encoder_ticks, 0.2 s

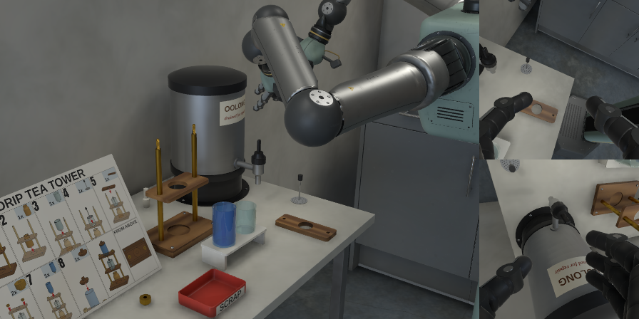R joints 109 32 -91 117 -71 0 88, 523 -23 1106, 32 30 -90, -5 95 31, 54, tips 0 -37 145, 23 35 147, 0 35 147, -23 35 147. L joints 60 76 -36 127 -70 38 173, 405 183 1152, -1 -76 -65, -95 -19 24, 54, tips 0 37 145, 23 -99 132, 0 -35 147, -23 -99 132. Torso joints 760. Base. Camera -279 1543 1594, 49 -79 -37, -85 -53 1
3287,2417,1007,3383,1241,2050,3050,54,0,-37,145,23,35,147,0,35,147,-23,35,147,2729,2909,1634,3497,1250,2483,4012,54,0,37,145,23,-99,132,0,-35,147,-23,-99,132,760,0,0,2048

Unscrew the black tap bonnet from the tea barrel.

3272,2337,985,3296,1244,2065,3322,54,0,-37,145,23,35,147,0,35,147,-23,35,147,2727,2910,1633,3497,1252,2483,4011,54,0,37,145,23,-103,128,0,-35,147,-23,-103,128,761,0,0,2048
